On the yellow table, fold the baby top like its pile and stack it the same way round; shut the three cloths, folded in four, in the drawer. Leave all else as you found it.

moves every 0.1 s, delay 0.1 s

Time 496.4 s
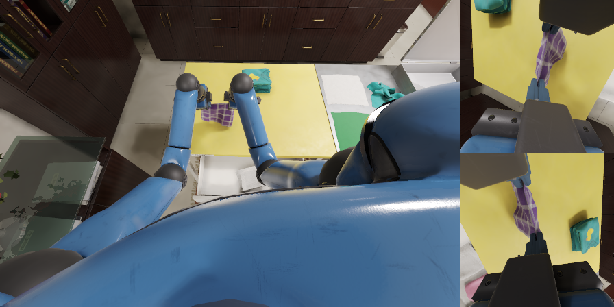C565 R502660390486590541506460591002e534645303 L475659391517590540501541409003e452631295

hold
hold
hold
hold
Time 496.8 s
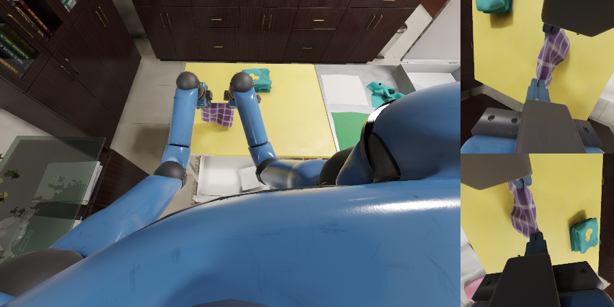C565 R502659391486590541506459591002e534645304 L475659392517590540501541409003e452631296

hold
hold
hold
hold
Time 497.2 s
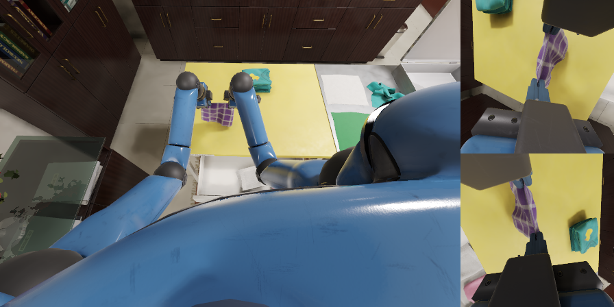C565 R502659391486590541506459591002e534645304 L475659392517590540501541409003e452631296

hold
hold
hold
hold
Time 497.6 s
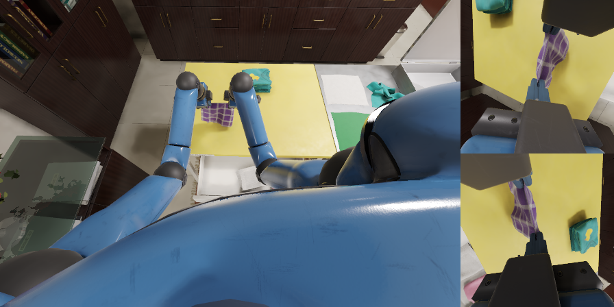C565 R502659391486590541506459591002e534645304 L475659392517590540501541409003e452631296

hold
hold
hold
hold
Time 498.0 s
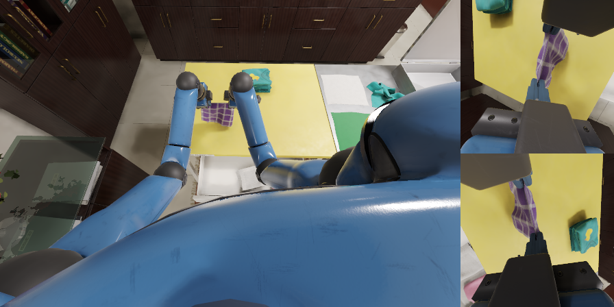C565 R502659391486590541506459591002e534645304 L475659392517590540501541409003e452631296

hold
R499506505 L500507505
R500511507499500499500 L500512507
R500515506 L501516507
R499517504 L501517505
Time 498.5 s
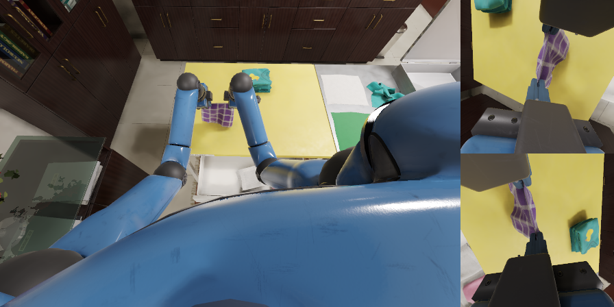C565 R502661392486590541505460591002e534644304 L475661393517590540501541409003e452631296

R500515497501501500500 L500516498
R500513489502501500500 L500513490501500501500
R499510482502500500500 L500511482502500501500
R499510478502500500500 L500510478502500500500
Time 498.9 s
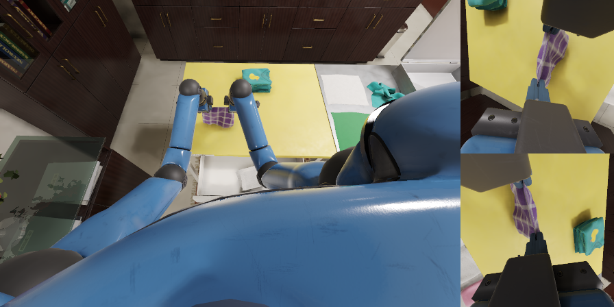C565 R502667390487590542506459591002e535646300 L475667390516590541501541409003e452633293

R499510478502500500500 L500510479502500499500
R500511480502500500500 L500511481502500500500
R500511481502500500500 L500511482502500500500
R499511482503500500500 L500511482503499500500
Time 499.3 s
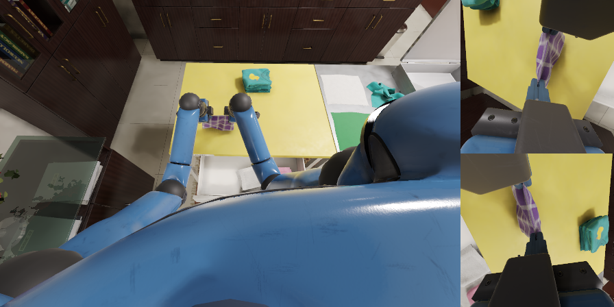C565 R502671380487588545506456589002e538649290 L475671381516588544501545410003e451640283

R499511482503500500500 L500511482503499500500
R500511482503500500500 L500511482502500500500
R500511482502501500500 L500511483502500500500
R499512482502500500500 L499513483503500500500
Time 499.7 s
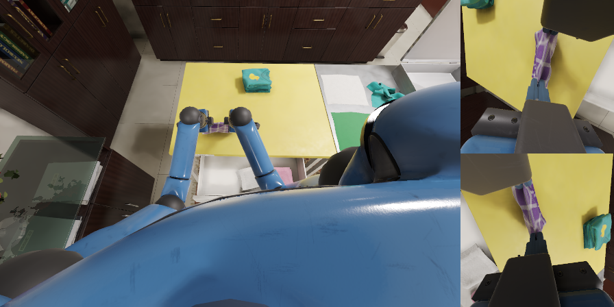C565 R502675372487586549506451587002e542651279 L475675372516586548502548412003e449645272

R499514484503500500500 L499514484503500500500
R499515484503500500500 L500515484503500500500
R499515484503500500500 L500515484502500500500
R499515484502500500500 L499516484502500500500
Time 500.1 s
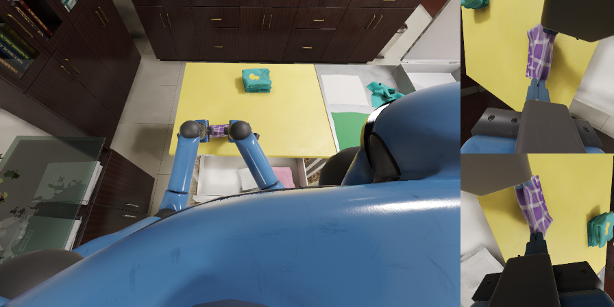C565 R502679363487584552506448585002e547651269 L475680364516584552502552415003e448649261

R500516484502501500500 L499516485503500500500
R500517485503500500500 L500516486503500500500
R499517486502500500500 L500517486502500499500
R499518486502500500500 L499518486502500499500
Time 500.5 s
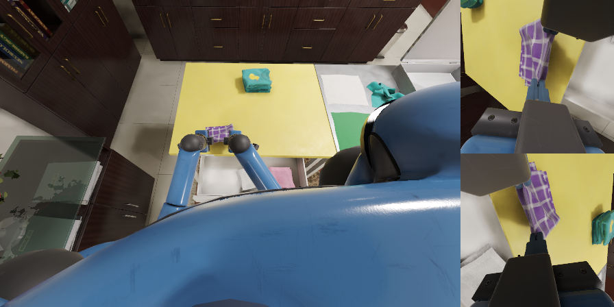C565 R501685356487582556507444583002e553650262 L474686357516582555502556417003e446650251

R499518486502500500500 L499518487502500500500
R499518487502500500500 L499518487502500500500
R500518487 L500518487502500500500
R500517486501500500500 L500518486
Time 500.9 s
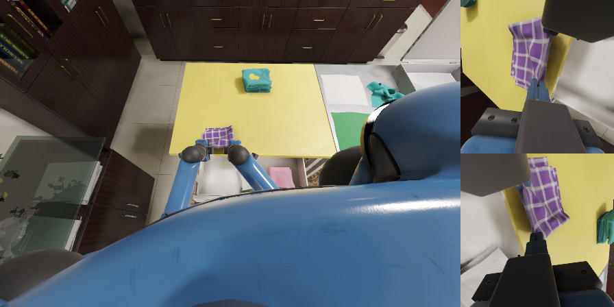C565 R501692350487580559507442581002e558649257 L474693350516580558502558419003e444651243

R500516485 L499516485
R500515484 L499515485
R499514483499500500500 L499514484499500500500
R499513483498500500500 L499514483498500500500
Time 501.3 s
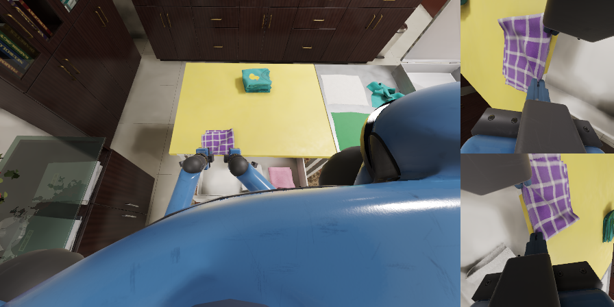C565 R501699342487579559507441580002e563648254 L474699343516579559502559419003e442651235

R500513483497500500500 L499514483498500500500
R500513483497500500500 L500513483497500500500
R500514483496500500500 L499513482496500500500
R499514483495499500500 L499513483495501500500
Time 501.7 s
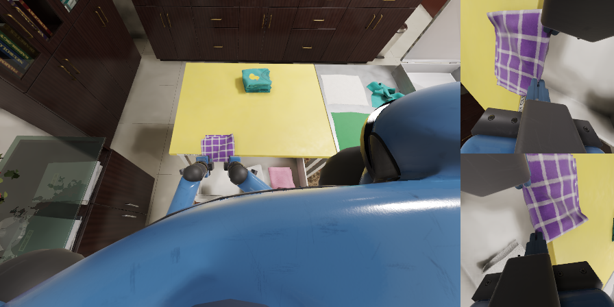C565 R501704334487581557507444582002e568647253 L474704335516581556502557418003e440651230

R499513483494499500500 L499514483494501500500
R500513483493500500500 L499514483493500500500
R500514484493500500500 L499515483493500501500
R500515485493499500500 L499516484493501501500
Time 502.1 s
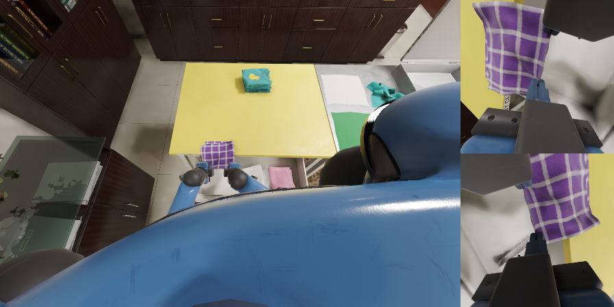C565 R500709326487586550507451587002e570646254 L474709327516586549502549413003e439650226

R500516485492499500500 L499516485492501500500
R500517485492499500500 L499516486491501500500
R499517486492499500500 L499516486492501500500
R499516486491500500500 L499517486492501500500
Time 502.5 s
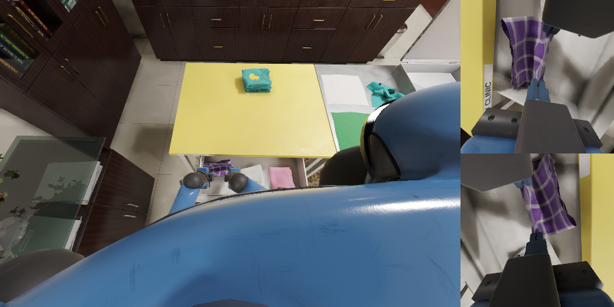C565 R500715319486591540506460592002e571646254 L473715320516591539500539408003e439650226

R499516486491500500500 L499517485491501500500
R500516486491499500500 L500517486490500500500
R500516486490499500500 L499516486490500501500
R500515488490499500500 L499515487491501501500
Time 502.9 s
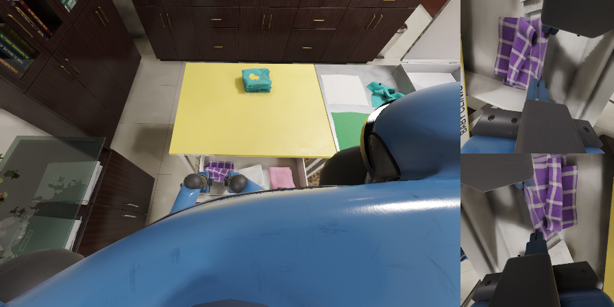C565 R500722312486595528505473596002e570646255 L473722313516595526500527404003e439650227

R500512491491499500500 L500512490492501500500
R499508493493499500500 L500509493493501500500
R499505497496500500500
R500503500 L499503500498500500500
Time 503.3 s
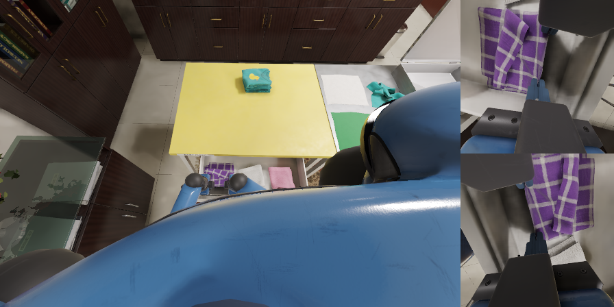C565 R500726307485598515504485599002e568647255 L473726308516598514498515401003e440651229

hold
hold
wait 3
R501502501 L499502500
hold
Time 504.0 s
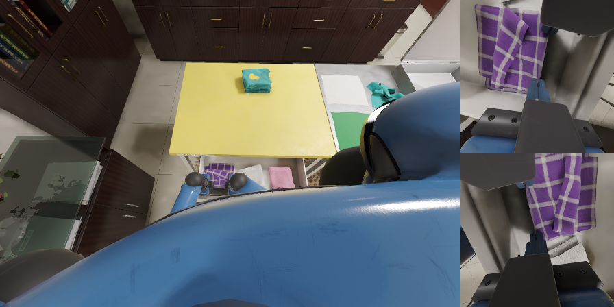C565 R500726307485598514504486599002e568647255 L473727308516598513498513401003e440651229

hold
hold
hold
R500498504 L500498503501500500500
R501493506 L500493506
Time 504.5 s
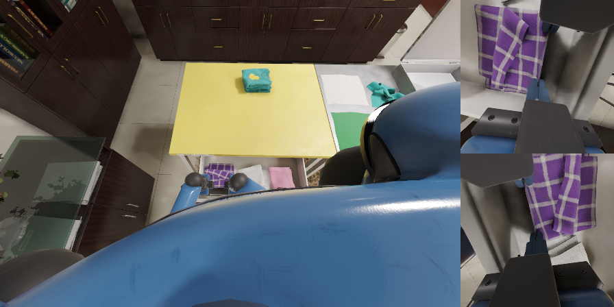C565 R500726307485598514504486599002e568647255 L473727307516598513498513401003e440651229

R501488509501500500500 L501488509501500500500
R501484511502500500500 L501484512
R500482513502500500500 L501482513502500500500
R500482515502500500500 L501481515
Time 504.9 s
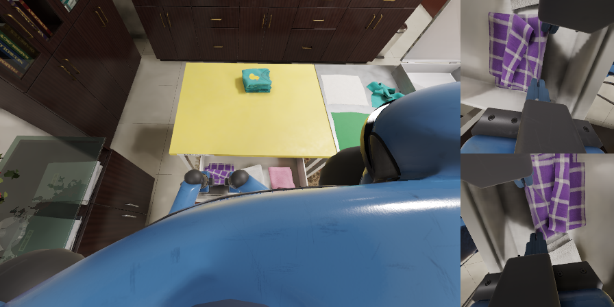C565 R501721310485598516504485599002e567647253 L473721311516598515498515401003e440651230

R500482517502500500500 L500482516502500500500
R501483517502500500500 L500483517502500500500
R501484518502501499500 L500484517502500500500
R500484519502501499500 L500484518502499500500
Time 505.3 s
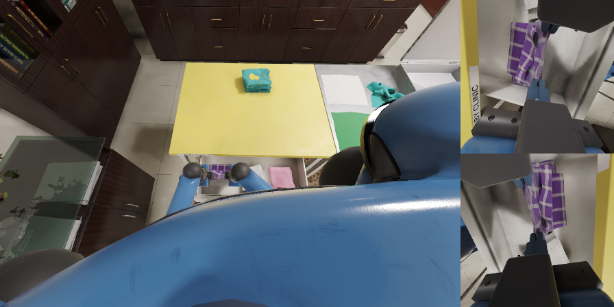C565 R501712316484597519504482598002e565647253 L474712317516597518498519402003e441651233

R499485519502500500500 L500485520503499500500
R500486520503500500500 L500486520
R500487521503500500500 L500487521502500500500
R500488521503500500500 L500489522503500500500
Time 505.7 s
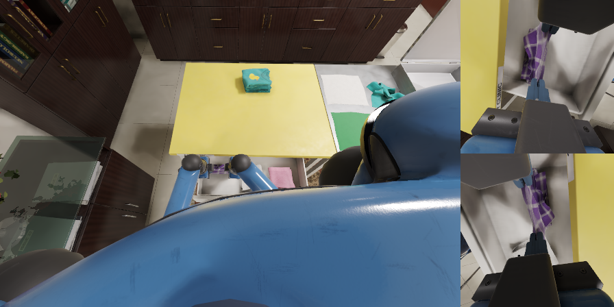C565 R501704324485596522505478597002e561648254 L474704325516596522499522402003e443651238

R500490521 L500490522503500500500
R500492521502500499500 L501491521503500500500
R500494518502501499500 L500494517
R500496513502501500500 L500497513501500500500
